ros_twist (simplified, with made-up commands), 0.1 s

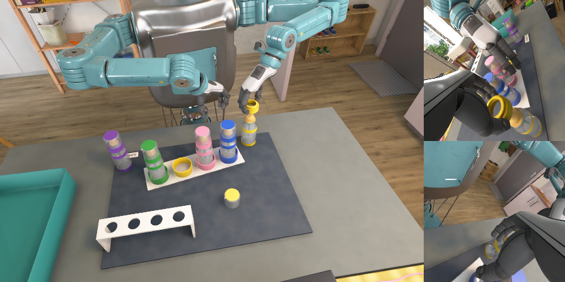R 400 11 181, 0 0 -100, -43 90 0, 63, tips 15 7 124, 21 86 125, 4 86 125. L 425 138 189, 0 0 -100, -50 87 0, 43, tips 15 -18 124, 22 -76 125, 4 -76 125. Base. Camera 1061 -136 734, -68 14 -72, 25 97 -5

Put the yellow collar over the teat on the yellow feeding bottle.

right_twist: {linear: {x: 0.000, y: 0.000, z: 0.000}, angular: {x: 0.00, y: 0.00, z: 0.00}}
right_gripper: {position: 0.063}
right_thumb: {thumb_x: 0.000, thumb_y: 0.000, thumb_z: 0.000}
right_index: {index_x: 0.000, index_y: 0.000, index_z: 0.000}
right_middle: {middle_x: 0.000, middle_y: 0.000, middle_z: 0.000}
left_twist: {linear: {x: -0.006, y: -0.007, z: -0.011}, angular: {x: 0.00, y: 0.00, z: 0.00}}
left_gripper: {position: 0.029}
left_thumb: {thumb_x: 0.000, thumb_y: 0.000, thumb_z: 0.000}
left_index: {index_x: 0.000, index_y: 0.000, index_z: 0.000}
left_middle: {middle_x: 0.000, middle_y: 0.000, middle_z: 0.000}
cmd_vel: {linear: {x: 0.000, y: 0.000}, angular: {z: 0.00}}
